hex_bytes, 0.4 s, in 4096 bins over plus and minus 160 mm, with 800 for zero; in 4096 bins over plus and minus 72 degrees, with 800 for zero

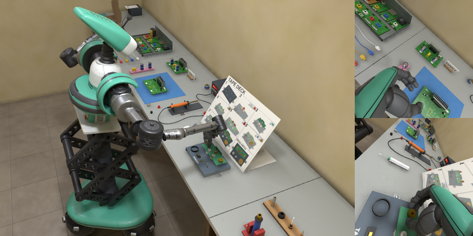R 167 1050 1215, -1 100 0, -11 0 99, 21, tips 15 28 124, 24 63 125, 6 64 125, -10 40 66, -21 39 59. L -228 897 1925, 59 61 -53, -21 -51 -83, 32, tips 15 -24 124, 24 -70 125, 6 -70 125, -10 -40 66, -21 -39 60. Base. Camera 1096, 1 60 80, 100 -2 0

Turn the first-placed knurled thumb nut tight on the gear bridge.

800800800800800800D7A80180A7FD8027D37F78007D6802800800800800800800800800800800800800ABE800800800800800800800800800800800800800800800800800800
